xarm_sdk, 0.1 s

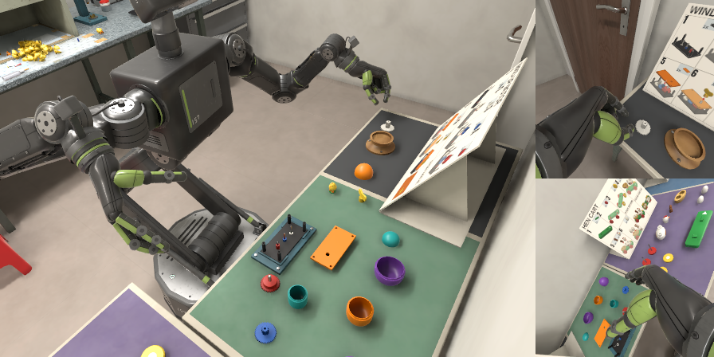R 357 -424 259, 79 45 -42, 25 -86 -44, 96, tips 15 -12 123, 21 106 124, 4 106 125, -13 107 122, -28 104 102. L 503 359 71, 49 -47 -74, -69 -72 0, 8, tips 16 -30 124, 16 -62 124, 6 -44 74, -10 -40 66, -21 -39 59. Camera 709 -695 683, -39 64 -67, 88 47 -6
right.set_servo_cartesian([356.9, -423.9, 259.2, -133.9, -52.5, -23.0])
right.set_gripper_position(850)
right.move_thumb(14.9, -12.0, 123.1)
right.move_index(21.1, 105.6, 124.2)
right.move_middle(3.9, 106.3, 125.3)
right.move_ring(-12.6, 106.7, 121.6)
right.move_little(-28.2, 104.3, 102.2)
left.set_servo_cartesian([503.4, 358.7, 70.9, 180.0, -42.7, -43.6])
left.set_gripper_position(67)
left.move_thumb(15.5, -30.2, 123.5)
left.move_index(15.6, -62.0, 124.5)
left.move_middle(6.0, -43.6, 73.5)
left.move_ring(-10.0, -40.2, 65.6)
left.move_little(-21.3, -39.2, 59.1)

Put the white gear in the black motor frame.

right.set_servo_cartesian([357.1, -423.9, 259.1, -134.0, -52.4, -22.9])
left.set_servo_cartesian([503.3, 358.3, 70.9, 180.0, -42.5, -43.5])
left.set_gripper_position(78)
left.move_thumb(14.5, -28.2, 124.5)
left.move_index(14.6, -65.0, 125.5)
left.move_middle(6.0, -43.6, 74.5)
left.move_ring(-10.0, -40.2, 66.6)
left.move_little(-21.3, -39.2, 60.0)
